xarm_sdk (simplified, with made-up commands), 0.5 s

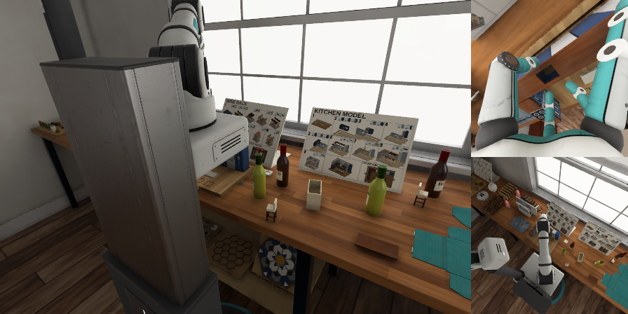R 533 391 110, -1 0 -100, -100 0 1, 64, tips 0 -40 147, 112 -37 130, 23 32 147, -23 32 147, -110 -36 132. Base. Camera -320 -431 614, 71 55 -45, 59 -81 -6
arm.set_servo_cartesian([532.6, 390.9, 110.4, 179.5, -0.1, -90.1])
arm.set_gripper_position(342)
arm.move_thumb(0.0, -39.9, 146.6)
arm.move_index(112.5, -36.6, 129.5)
arm.move_middle(23.5, 32.1, 146.5)
arm.move_ring(-23.4, 32.1, 146.8)
arm.move_little(-109.8, -35.7, 132.0)
base.move(0.0, 0.0, 0.0)

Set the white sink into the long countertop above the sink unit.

arm.set_servo_cartesian([533.6, 387.8, 200.9, 179.5, -0.1, -90.1])
arm.set_gripper_position(318)
arm.move_thumb(0.0, -38.0, 146.6)
arm.move_index(112.9, -36.5, 128.7)
arm.move_middle(22.5, 31.1, 146.5)
arm.move_ring(-21.8, 30.0, 146.3)
arm.move_little(-111.3, -36.1, 129.7)
base.move(-0.1, -0.2, 0.0)
